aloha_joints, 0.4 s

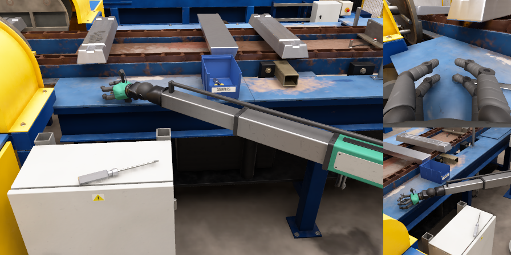R joints 38 285 295 -19 -16 109, 1056 -818 983, 70 -66 -26, -68 -73 1, 30, tips 18 -23 146, 18 23 146, -18 22 146, -18 -23 147. Torso joints 716. Camera 802 620 1644, -7 -85 -52, -100 8 0
[0.667, 0.285, 0.295, -0.323, -0.275, 1.896, 0.23, 0.018, -0.023, 0.146, 0.018, 0.023, 0.146, -0.018, 0.022, 0.146, -0.018, -0.023, 0.147, 0.716]

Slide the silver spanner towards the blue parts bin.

[0.689, 0.260, 0.270, -0.345, -0.282, 1.922, 0.24, 0.018, -0.023, 0.146, 0.018, 0.023, 0.146, -0.018, 0.024, 0.147, -0.018, -0.023, 0.146, 0.716]
